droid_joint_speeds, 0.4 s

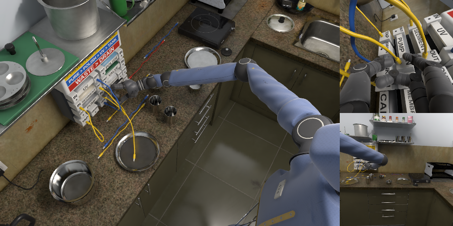R joints 50 56 -69 70 3 26 90, 1037 -458 192, 79 60 -13, 32 -22 92, 0, tips 0 -18 169, 15 25 178, -15 -25 119. Torso joints 859. Base. Camera 414 370 1502, 17 -53 -83, -95 -30 0

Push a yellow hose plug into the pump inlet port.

[-0.09, 0.02, -0.02, 0.12, 0.26, -0.17, -0.02, 1.00, 0.000, 0.000, 0.000, 0.000, 0.000, 0.000, 0.000, 0.000, 0.000, -0.001, 0.000, 0.000, 0.000]
